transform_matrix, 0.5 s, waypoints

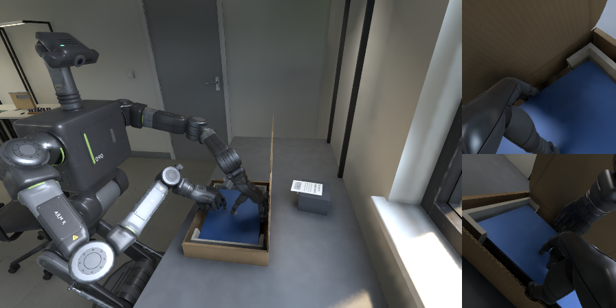R 455 14 43, 17 9 -98, 95 25 19, 33, tips 12 17 124, 15 88 125, 6 44 74, -10 40 66, -21 39 59. L 591 -4 42, -20 -5 -98, -98 -2 20, 96, tips 15 12 123, 21 -99 126, 4 -98 126, -13 -106 122, -28 -104 102. Base. Camera 684 -626 611, -20 87 -45, 98 19 -7
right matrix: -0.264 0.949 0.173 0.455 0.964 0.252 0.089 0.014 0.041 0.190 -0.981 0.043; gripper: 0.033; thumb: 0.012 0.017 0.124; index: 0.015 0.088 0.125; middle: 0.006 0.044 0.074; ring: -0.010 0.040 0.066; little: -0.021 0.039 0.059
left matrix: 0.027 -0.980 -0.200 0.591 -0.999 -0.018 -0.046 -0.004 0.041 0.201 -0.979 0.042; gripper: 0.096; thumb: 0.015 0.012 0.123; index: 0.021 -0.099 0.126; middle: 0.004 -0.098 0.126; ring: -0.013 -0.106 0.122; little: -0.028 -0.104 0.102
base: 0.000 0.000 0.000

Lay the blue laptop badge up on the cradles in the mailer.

right matrix: -0.264 0.951 0.158 0.459 0.963 0.252 0.090 0.012 0.046 0.176 -0.983 0.050; gripper: 0.021; thumb: 0.013 0.019 0.124; middle: 0.006 0.043 0.074
left matrix: 0.025 -0.975 -0.219 0.588 -0.999 -0.018 -0.034 -0.006 0.030 0.220 -0.975 0.044; thumb: 0.015 0.013 0.124; index: 0.021 -0.103 0.125; middle: 0.005 -0.102 0.126; ring: -0.012 -0.106 0.122; little: -0.028 -0.103 0.103
